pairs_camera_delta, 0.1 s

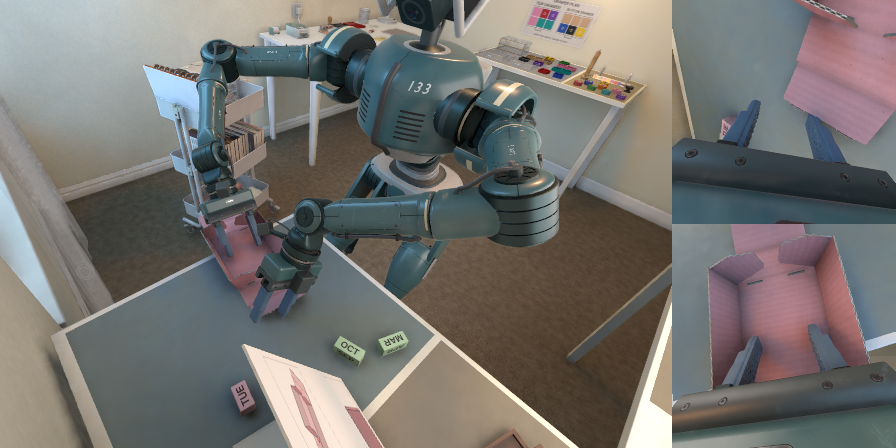R -212 51 779, 31 94 15, -80 35 -49, 58. L -123 164 637, -43 85 30, 61 4 79, 57. Base. Camera 1375, 9 -74 -67

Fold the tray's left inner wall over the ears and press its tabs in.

R: position x=+5 y=+12 z=+5 rotation rx=+0.3 ry=+0.0 rz=-0.6 | L: position x=-7 y=-16 z=+1 rotation rx=+1.9 ry=-0.6 rz=+1.0 grip=+1 | base forward=+0 left=+0 turn_left=+0.0
